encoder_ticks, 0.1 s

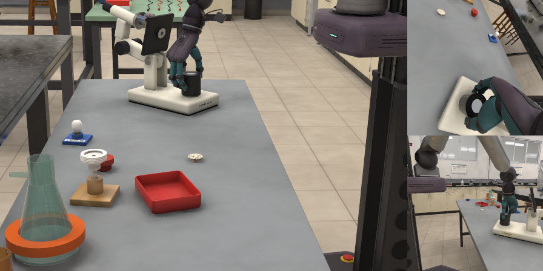R joints 63 58 32 99 -21 23 -57, 440 -244 84, -26 -16 -95, 82 48 -31, 52, tips 14 13 124, 24 80 125, 6 80 125, -10 41 58, -21 40 52. Torso joints 775. Camera 786 1499 529, -20 -92 -33, -98 21 1
2763,2708,2411,3176,1811,2314,1397,52,14,13,124,24,80,125,6,80,125,-10,41,58,-21,40,52,775

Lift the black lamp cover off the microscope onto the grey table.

2819,2782,2530,3109,1702,2521,1068,37,17,41,119,22,63,123,6,64,121,-10,42,56,-21,41,52,775
